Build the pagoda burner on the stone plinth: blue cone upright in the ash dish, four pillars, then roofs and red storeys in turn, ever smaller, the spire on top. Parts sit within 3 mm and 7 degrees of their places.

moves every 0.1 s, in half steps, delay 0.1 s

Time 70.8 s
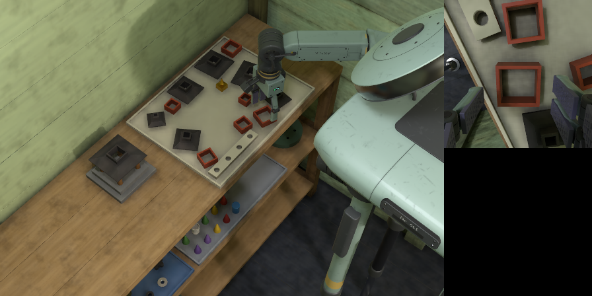C554 R529857546500600500451500587070e620797538

hold
R500510500
R500520500
R500528500
R500530500500500500478
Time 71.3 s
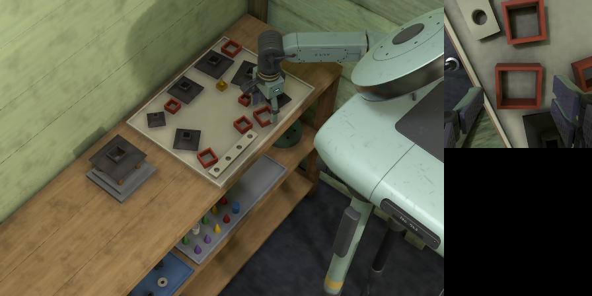C554 R529860546500600500451500587070e619798538

R500526500
R498516501
hold
hold
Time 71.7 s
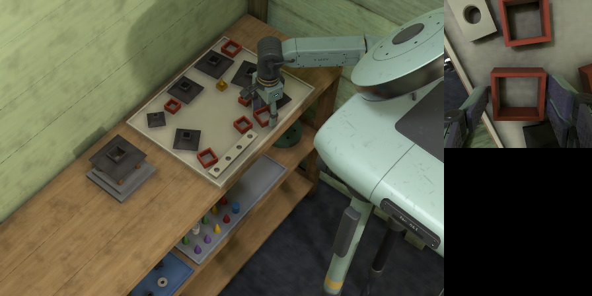C554 R529865546500600500451500587054e619800538

R500500500500500500490
R500500500500500500490
R500500500500500500490
hold
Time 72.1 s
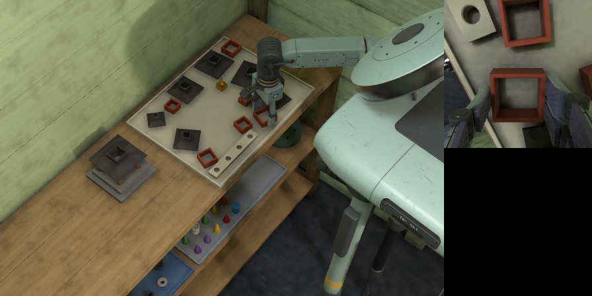C554 R529865546500600500451500587051e619800538

R500498500
R500486500
R499472498
R485454492500498500500
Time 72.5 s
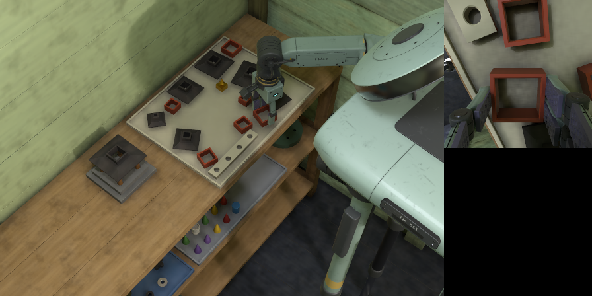C554 R529862546500600500451500587051e619799538

R464442483500496500500
R436448471500494500500
R414462460500492500500
R401472455500490500500e396488544
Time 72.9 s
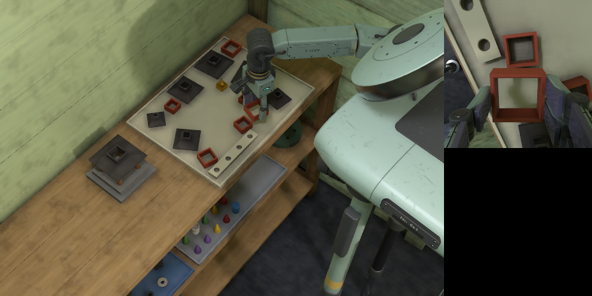C554 R517851541500600500447500585051e607792544

R400476454500490500500e390490538
R402480452498490501500
R399478452498490501500
R399478455501490502500
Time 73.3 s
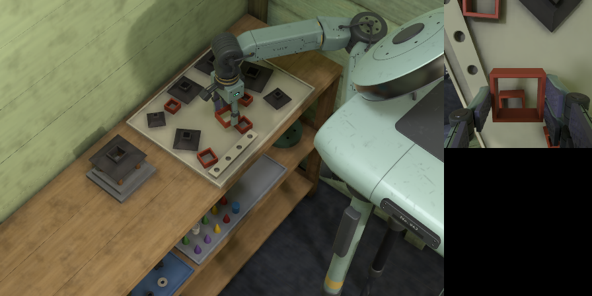C554 R496847531501600500441500581051e584790551

R397478453501490502500
R399478452500488503500
R400478454498488501500
R400476454500490500500
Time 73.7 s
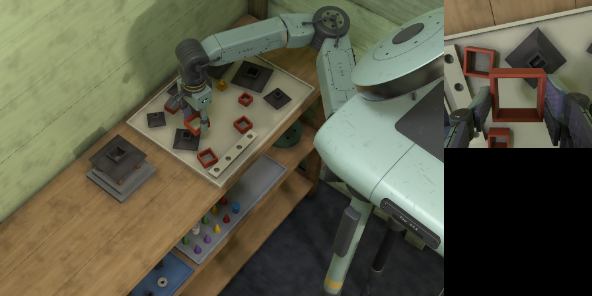C554 R475842521501600500435500576051e560786551

R399478452501490502500
R400480454500490503500
R400482454500490503500
R397484453501490502500
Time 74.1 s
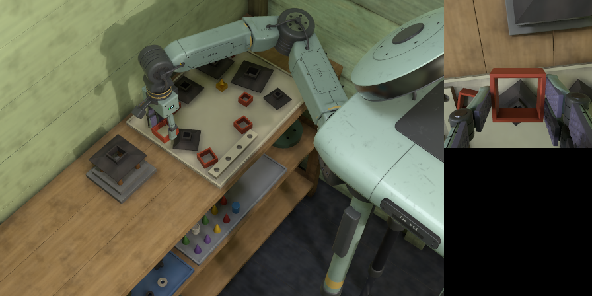C554 R454837511501600500430501571051e537784544

R401486455501490502500
R406490457501490502500
R419494464500492503500
R433500470500494503500
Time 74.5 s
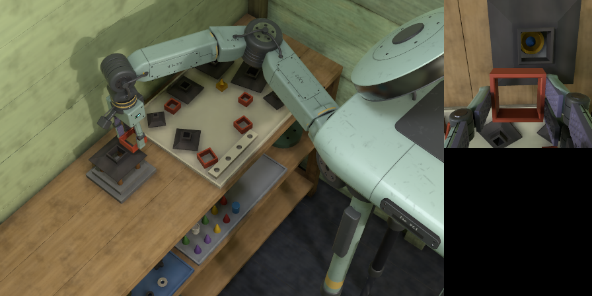C554 R434835502501600500425501566051e518783533

R452506480501496502500
R472510489
R486512496
R494508500
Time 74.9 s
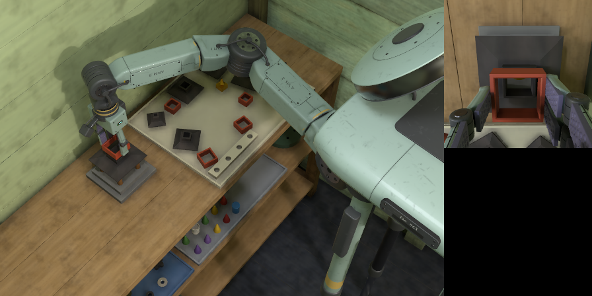C554 R427837499500600501424500565051e512784529

hold
hold
hold
R500508500
R500516500
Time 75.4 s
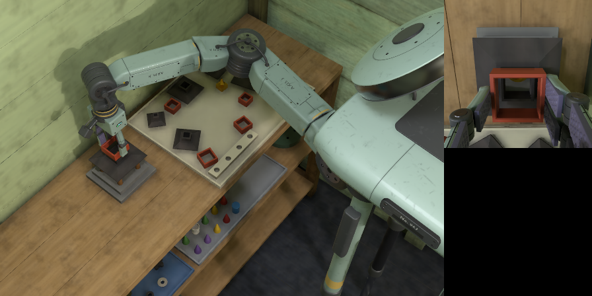C554 R427838499500600501424500565051e512785529

R500520500
R500518500
R502518499
R502516499
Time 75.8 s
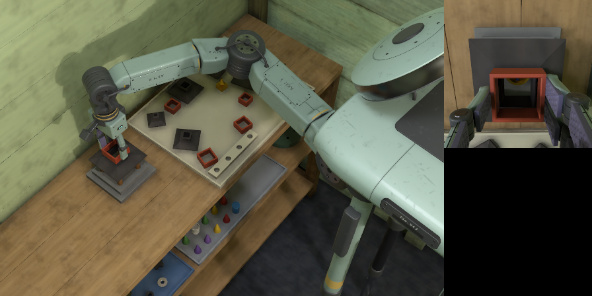C554 R427841499500600500424500565051e512786529

R501514502
R498510501
R500506500
hold
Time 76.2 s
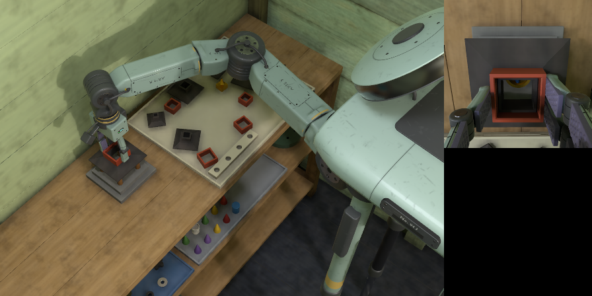C554 R427844499500600500424500565051e512787529

hold
hold
R500502500500500500512
hold
hold
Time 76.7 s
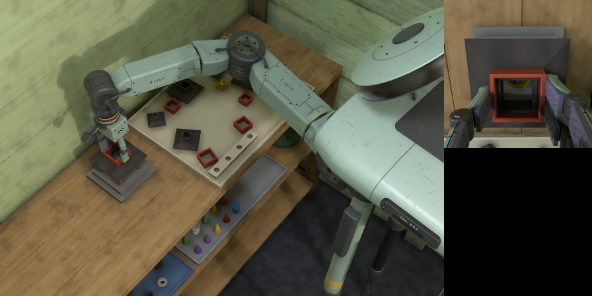C554 R427844499500600500424500565055e512788530

hold
R500492500
R500480500
R506468508
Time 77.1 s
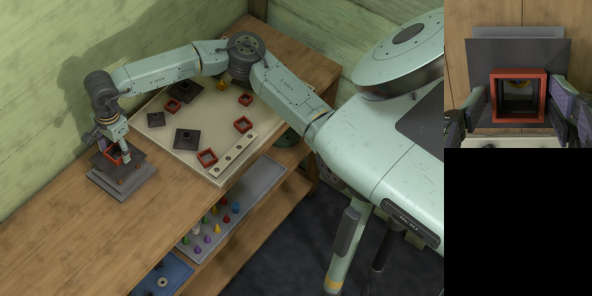C554 R427843499500600500424500565063e512787529

R521464522500498500500
R543470542500496500500
R566484562500494500500
R578498573500494500493
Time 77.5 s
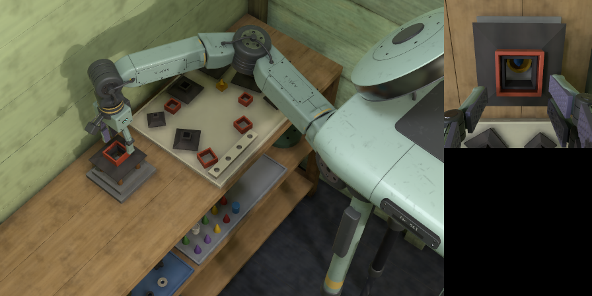C554 R433836505500600501422499563063e521784536

R584506578499494498500
R584510578499494498500e590514547
R583512579499494498500
R584516581500492497500
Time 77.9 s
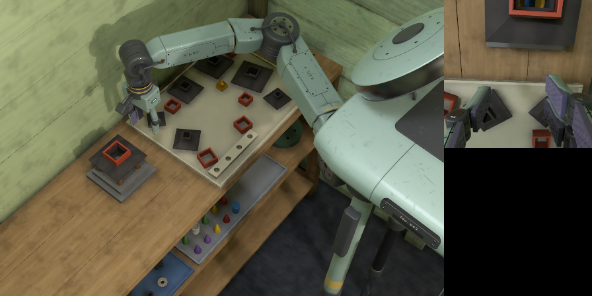C554 R451838521499600500420499560056e540786546

R586518579500492497500
R583518576500494500500
R583516579500494500500
R583516579500494500500
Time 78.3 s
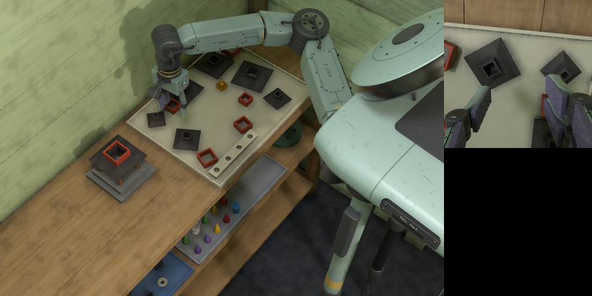C554 R468841537499600500417499555056e560788551

R586516579500492497500
R586516579500492497500
R583516576499494498500
R580516576500494500500
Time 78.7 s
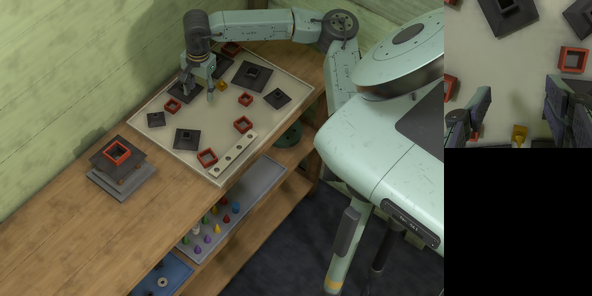C554 R486844554500600500414500551056e578791552

R583516579502494499500
R586516579502494499500
R583516576500494500500
R580518576500494500500
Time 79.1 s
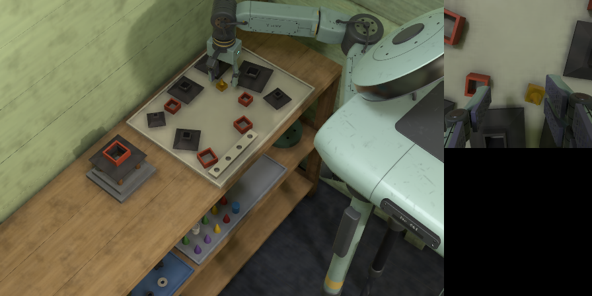C554 R504848570500600500412500547056e594794549

R571516568502494499500
R561516556502494499500e532516491
R546518542
R529518528
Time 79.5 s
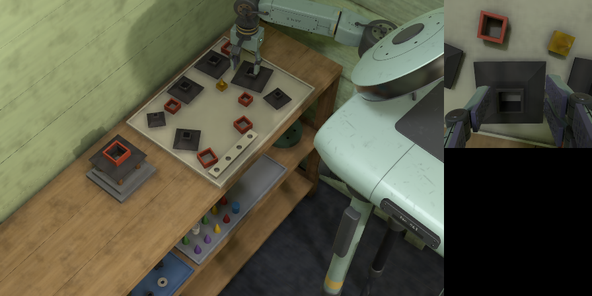C554 R518851584500600500410500543056e601797547

R516516515
R506510508
R501506502
hold
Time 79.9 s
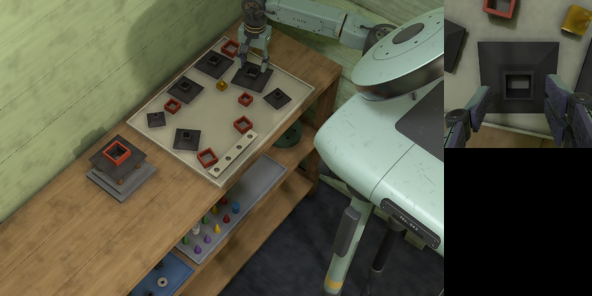C554 R521854587500600500410500543056e602798547

hold
hold
R500510500
R499520498
